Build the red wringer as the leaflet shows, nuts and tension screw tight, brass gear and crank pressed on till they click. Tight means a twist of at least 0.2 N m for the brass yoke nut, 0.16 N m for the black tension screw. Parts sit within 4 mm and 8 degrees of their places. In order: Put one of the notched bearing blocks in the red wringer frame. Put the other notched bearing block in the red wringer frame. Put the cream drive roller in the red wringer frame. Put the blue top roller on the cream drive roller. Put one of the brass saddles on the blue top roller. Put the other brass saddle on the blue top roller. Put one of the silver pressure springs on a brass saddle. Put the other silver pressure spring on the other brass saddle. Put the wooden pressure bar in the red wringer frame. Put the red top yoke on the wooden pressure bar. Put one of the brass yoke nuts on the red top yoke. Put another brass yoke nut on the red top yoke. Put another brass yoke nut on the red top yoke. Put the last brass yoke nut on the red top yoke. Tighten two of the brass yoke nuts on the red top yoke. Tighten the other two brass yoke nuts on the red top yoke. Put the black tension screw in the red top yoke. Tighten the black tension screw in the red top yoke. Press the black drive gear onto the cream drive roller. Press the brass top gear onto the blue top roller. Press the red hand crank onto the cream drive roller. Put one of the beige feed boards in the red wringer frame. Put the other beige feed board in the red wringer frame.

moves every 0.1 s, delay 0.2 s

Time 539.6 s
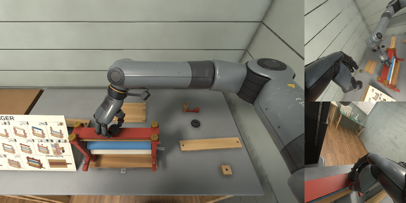C551 R466618316500600500432500427031t517525623i526572625m506571624r487540565e564557313 L413540312500600500443500418037t517480624i526426625m506426625r487460567e386521210 E500550

R500500499501505500500t502519495
R500500499501515500500r500500497
R500500500500525500500t502521494m500491497e519491498
R500501500500534500500
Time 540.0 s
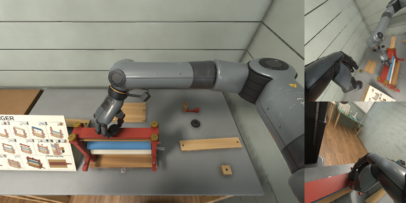C551 R466618315501600500424501435030t516525623i526571624m506570624r487540561e567556312 L413540312500600500443500418037t517480624i526426625m506426625r487460567e386521210 E500550

R500501500500540500500r500501497
R500500500500540501500t503524493i499487497m500490497e520494495
R499500500500539501500
R499500499500541501500r500501499
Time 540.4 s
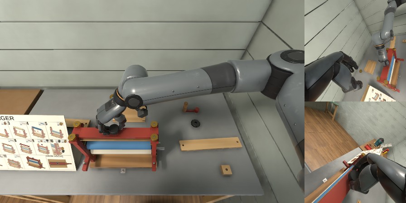C550 R466618316501600500403501478030t516525623i526571624m506570624r487541558e574551312 L413540312500600500443500418037t517480624i526426625m506426625r487460567e385521211 E500550

R499500499500544501500
R498500499500546500500
R497500499500548500500
R497500500501549500500t504523493i499488497r500501499
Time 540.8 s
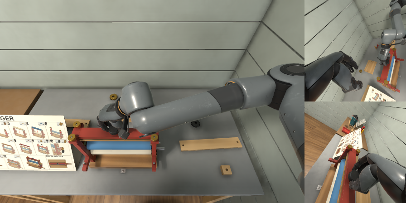C551 R466618315500600499408501540029t516525623i526571624m506570624r487542557e579558309 L413540312500600500443500418037t517480624i526426625m506426625r487460567e385521210 E500550

R497500500501549500500
R497500500501543500500t505521494i499489498m500491497e463519500
R497500500501534500500
R498500500500522499500
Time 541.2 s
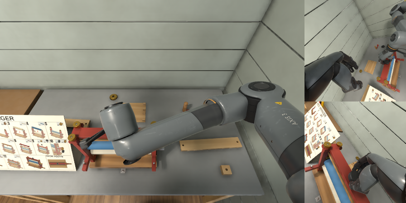C551 R465618315500600499458500591029t515524623i526570624m506570624r486543556e568571309 L413540312500600500443500418037t517480624i526426625m506426625r487460567e385521210 E500550

R498500500500509499500t505521494i499490497m500492497
Rt505520494
Rt505520495
hold
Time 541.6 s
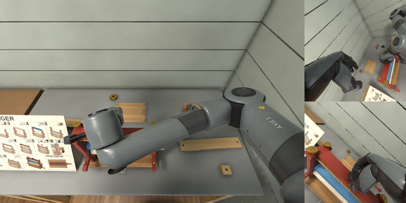C551 R465618315499600500484500599030t515524623i526570625m506570624r486543556e559576308 L413541312500600500443500418037t517480624i526426625m506426625r487460567e385521210 E500550

Rt503510498i500495499m500496499
Rt499500500i500500501m500500501
Rt500499500i500501500m500501500
Rt500499500i500502500m500502500
Rt501499500i500502500m500502500
Rt501498500i500503500m500503500
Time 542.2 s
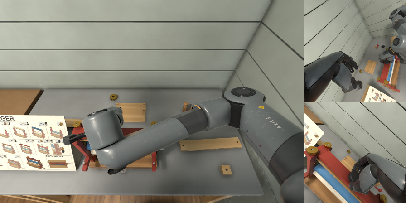C551 R465618315499600500484500599033t514522623i526571625m506572625r486543556e559576308 L413541312500600500443500418037t517480624i526426625m506426625r487460567e386521210 E500550

Rt501492500i501507500m500508500r500498504
Rt501493500i501506500r500497506
Rt501495500m500504500r500498507
Rr500499506
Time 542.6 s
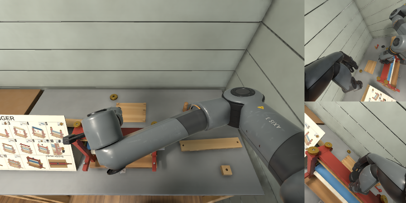C551 R465618315500600500483500599039t515519623i526575625m506575624r486543557e559575308 L413541312500600500443500418037t517480624i526426625m506426625r487460567e386521210 E500550

Rr500500505
hold
R500500500500495500500
R500500500500485500500
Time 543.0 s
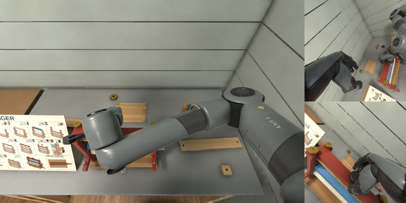C551 R465618315500600500483500599048t516514623i526579625m506579624r487540565e559575308 L413541312500600500443500418037t517480624i526426625m506426625r487460567e386521210 E500550

R501500500500472500500e526485503
R502500501500461500500
R502500500499454500500
R502499500499451500500
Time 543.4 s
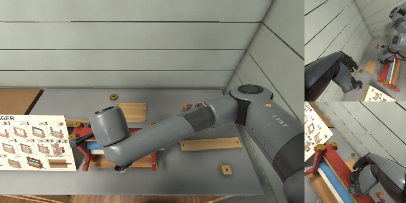C551 R465618315500600500461500592048t516514623i526579625m506579624r487540566e565572309 L413541312500600500443500418037t517480624i526426625m506426625r487460567e386521210 E500550

R501499501500452501500e525471500
R501499501500453501500
R500499501499455500500
R500499502499458500500
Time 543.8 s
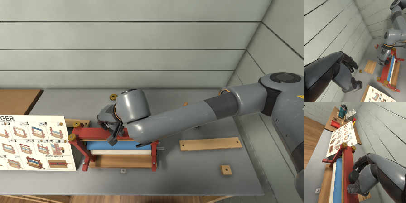C551 R465618315501600500410501544048t516514623i526579625m506579624r487540566e577562309 L413540312500600500443500418037t517480624i526426625m506426625r487460567e385521210 E500550

R500499503499461501500e487484505
R500499502499461500500
R500499500499459500500
R500499499499462500500
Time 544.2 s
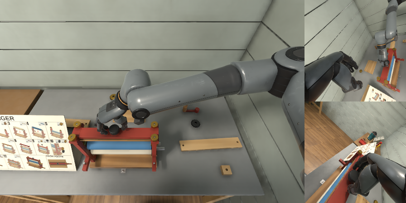C551 R466618316501600501402501481048t516514623i526579625m506579624r487540566e575549311 L413541312500600500443500418037t517480624i526426625m506426625r487460567e386521210 E500550

R500500499499469500500
R500500499499480500500
hold
hold
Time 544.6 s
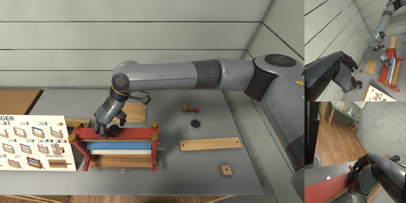C551 R466618315500600500429500430048t516514623i526579625m506579624r487540566e565556313 L413541312500600500443500418037t517480624i526426625m506426625r487460567e386521210 E500550

Ri500499500
Rt501506500i499494500m500494500
Rt501512500i499489500m500488500
Rt501505500i500498500m500498500
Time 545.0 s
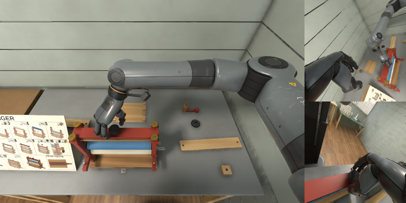C551 R466618315500600500431500427048t516514623i526579625m506579624r487540566e564556313 L413541312500600500443500418037t517480624i526426625m506426625r487460567e386521210 E500550

Rt501513498i500494499m500495499r500500498
Rt501519495i499491497m500493497r500500497
Rt502524493i499488497m500489496
Ri499488497m500491497r500500497
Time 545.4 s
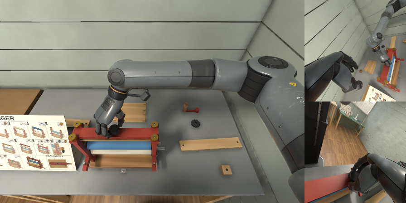C551 R466618315500600500431500427035t517522623i526573625m506573624r487540566e564556313 L413541312500600500443500418037t517480624i526426625m506426625r487460567e386521210 E500550

Rt503523494i499486497m500489497r500500497
R499499499500506500500
R499499499500516500500r500500497
R500500500501527500500e520487498
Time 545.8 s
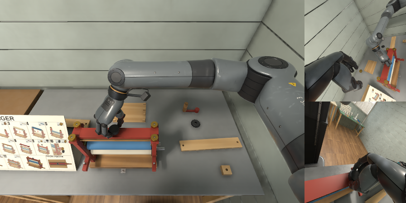C551 R466618315500600500430500428030t517525623i526572624m506570624r487541562e564556313 L413541312500600500443500418037t517480624i526426625m506426625r487460567e386521210 E500550

R500500500501536500500
R500500500500540500500t503524493m500491497r500501498
R500500499500539501500e518491496 Le500499500
R499500499500538501500
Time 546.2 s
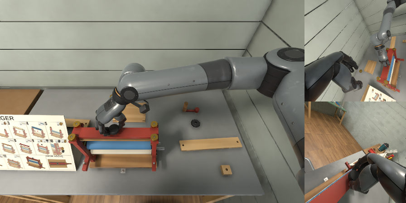C550 R466618316501600500404501473030t517524623i526571624m506570624r487541559e573548312 L413540312500600500443500418037t517480624i526426625m506426625r487460567e385521211 E500550

R499500499499540501500r500501498
R498500499500544501500
R498500499501547500500
R497500499500548500500
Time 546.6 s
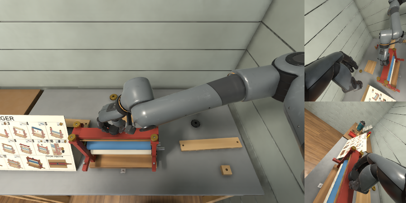C551 R466618315501600499403501525030t516524623i526571624m506570624r487542557e578552310 L413540312500600500443500418037t517480624i526426625m506426625r487460567e385521210 E500550

R497500499500549500500t504523493i499488497r500501500
R497499500501549500500
R497499500501542500500t505522493m500491497e463518501
R497499500501533500500t505522494i499489498
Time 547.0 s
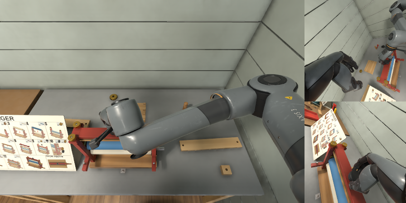C551 R465618315500600499453500588030t516524623i526571624m506570624r486543556e567569310 L413540312500600500443500418037t517480624i526426625m506426625r487460567e385521210 E500550

R497499500500520499500
R497499500500508499500
Ri499489497
hold
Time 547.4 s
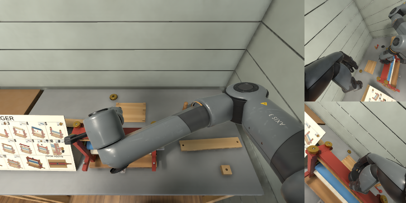C551 R465618315500600500483500599030t515524623i526571625m506570624r486543556e559572309 L413540312500600500443500418037t517480624i526426625m506426625r487460567e385522210 E500550

Rt505520495i499490498m500493498
Rt503510498i500495499m500496499
Rt500499500i500500501m500499500
Ri500501500m500501500
Rt500499500i500502500m500502500
Rt501499500i500503500m500502500
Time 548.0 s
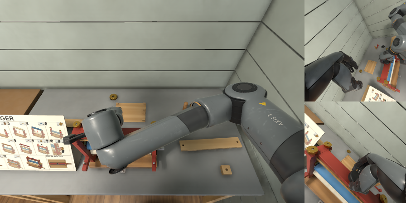C551 R465618315500600500483500599033t515522623i526572625m506571624r486543556e559572309 L413540312500600500443500418037t517480624i526426625m506426625r487460567e385522210 E500550

Rt501498500i500504500m500503500
R501500500t501492500i501506500m500508500r500498504
Rt501493500r500499505
Rt501495500m500504500r500499505
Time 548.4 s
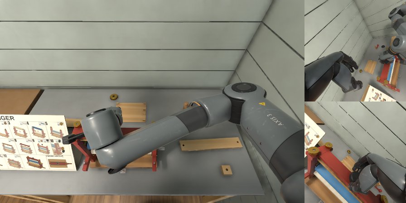C551 R465618315500600500483500599040t516519623i526576625m506575625r486543557e559572309 L413540312500600500443500418037t517480624i526426625m506426625r487460567e386522210 E500550

R501500500r500499506
Rm500499500 L500500500
Rr500499504
R500500500500494500500
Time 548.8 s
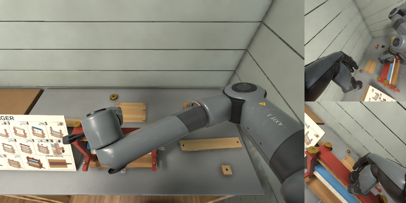C551 R465618315500600500483500599049t517514623i526579625m506580625r487541564e559573309 L413540312500600500443500418037t517480624i526426625m506426625r487460567e386522210 E500550

R500500500500484500500r500500502
R501500500500471500500e526485502
R501500500500460500500
R502500500499454500500
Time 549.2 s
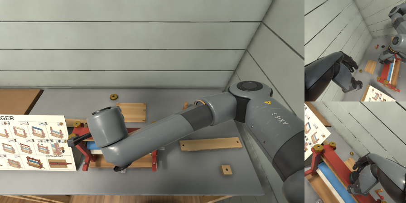C551 R465618315500600500460500592049t517514623i526579625m506579625r487541567e565569310 L413540312500600500443500418037t517480624i526426625m506426625r487460567e386521210 E500550

R502500500499451500500e532475498
R502500501500451501500
R501499501500453501500
R500499501499456500500
